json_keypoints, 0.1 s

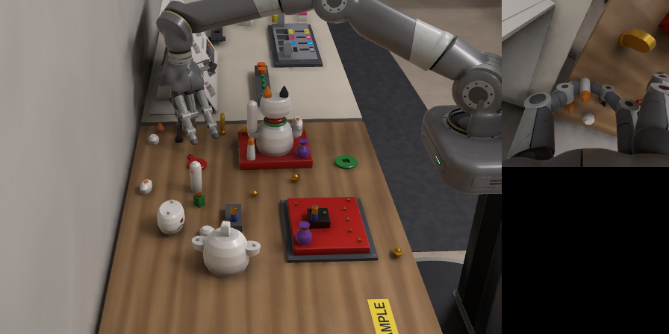R 760 -216 28, -2 4 -100, -45 89 5, 15, tips 0 -21 175, 30 117 163, 0 17 177, -30 118 163. Base. Camera 647 1365 904, -3 -84 -54, -100 4 0
{"arm": {"points": [762.8, -220.8, 148.3, 768.2, -231.3, 27.6, 752.4, -200.5, 29.2], "thumb": [0.0, -20.7, 175.4], "index": [30.3, 117.5, 163.2], "middle": [0.0, 17.2, 177.0], "ring": [-30.3, 117.7, 163.1]}, "base": [0.0, 0.0, 0.000]}

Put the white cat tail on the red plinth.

{"arm": {"points": [761.8, -218.6, 161.0, 763.9, -222.6, 40.7, 754.8, -204.9, 41.6], "thumb": [0.0, -12.7, 173.1], "index": [30.3, 111.1, 167.7], "middle": [0.0, 6.8, 173.3], "ring": [-30.3, 111.0, 167.8]}}
